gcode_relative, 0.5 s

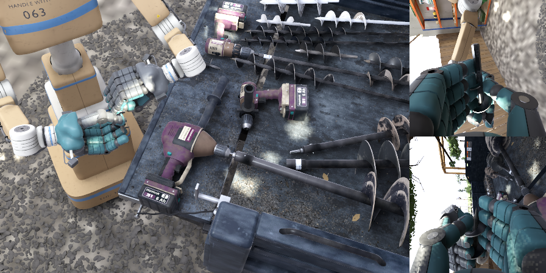R 581 46 427, 18 97 -14, 0 -14 -99, 8, tips 0 -21 180, 43 13 184, 14 12 184, -14 13 184, -43 13 184. L 507 71 437, -6 -94 -32, 12 31 -94, 6, tips 0 22 179, 43 -10 183, 14 -10 183, -14 -10 183, -43 -10 183. Camera 1325 -66 1581, -44 25 -86, 45 89 2

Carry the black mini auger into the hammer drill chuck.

T1 G91 G1 X-0.3 Y-0.3 Z1.0 A0.0 B0.0 C0.0 S0.0
T1 M100 (thumb) 0.0 1.1 -0.9
T2 G91 G1 X0.0 Y0.0 Z0.0 A0.0 B0.0 C0.0 S12.6
T2 M100 (thumb) 0.0 18.7 5.8
T2 M100 (index) 0.0 -10.6 3.5
T2 M100 (middle) 0.0 -10.6 3.5
T2 M100 (ring) 0.0 -10.5 3.5
T2 M100 (little) 0.0 -10.6 3.5
